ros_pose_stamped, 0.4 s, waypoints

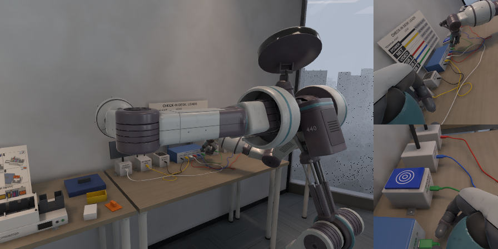R 903 -208 860, 61 22 -76, -9 -93 -34, 6, tips 24 39 133, 26 77 135, 9 55 93. L 595 492 1086, 14 -10 -98, -60 78 -17, 9, tips 24 -38 133, 26 -80 135, 9 -54 93. Base. Camera -509 935 1425, 81 -56 -18, -57 -82 0
right_pose: {position: {x: 0.9029, y: -0.2079, z: 0.8601}, orientation: {x: -0.933, y: 0.099, z: -0.310, w: 0.151}}
right_gripper: {position: 0.0060}
right_thumb: {thumb_x: 0.0243, thumb_y: 0.0393, thumb_z: 0.1331}
right_index: {index_x: 0.0263, index_y: 0.0769, index_z: 0.1353}
right_middle: {middle_x: 0.0088, middle_y: 0.0545, middle_z: 0.0927}
left_pose: {position: {x: 0.5951, y: 0.4925, z: 1.0862}, orientation: {x: -0.324, y: 0.942, z: -0.072, w: 0.052}}
left_gripper: {position: 0.0090}
left_thumb: {thumb_x: 0.0243, thumb_y: -0.0376, thumb_z: 0.1333}
left_index: {index_x: 0.0262, index_y: -0.0796, index_z: 0.1352}
left_middle: {middle_x: 0.0088, middle_y: -0.0544, middle_z: 0.0928}
base: {forward: 0.0000, left: 0.0000, turn_left: 0.000}

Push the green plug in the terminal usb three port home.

right_pose: {position: {x: 0.9056, y: -0.2086, z: 0.8282}, orientation: {x: -0.933, y: 0.079, z: -0.298, w: 0.183}}
right_gripper: {position: 0.0065}
right_thumb: {thumb_x: 0.0247, thumb_y: 0.0388, thumb_z: 0.1329}
right_index: {index_x: 0.0261, index_y: 0.0767, index_z: 0.1352}
right_middle: {middle_x: 0.0088, middle_y: 0.0539, middle_z: 0.0930}
left_thumb: {thumb_x: 0.0244, thumb_y: -0.0370, thumb_z: 0.1335}
left_index: {index_x: 0.0257, index_y: -0.0800, index_z: 0.1350}
left_middle: {middle_x: 0.0088, middle_y: -0.0544, middle_z: 0.0929}
